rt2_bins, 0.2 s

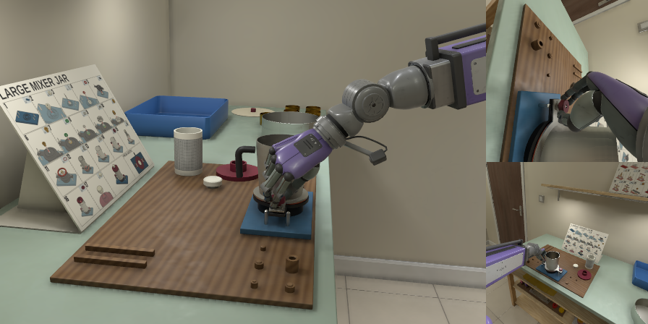R 667 91 80, 35 -38 -86, 73 69 -1, 21, tips 15 30 121, 24 66 123, 6 66 123, -8 31 75, -17 31 67. Base. Camera 707 933 406, 3 -95 -30, -100 -4 2

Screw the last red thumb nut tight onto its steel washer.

0 128 129 127 128 129 78 240 127 128 128 128 127 128 128 127 127 128 127 126 128 128 126 128 128 128
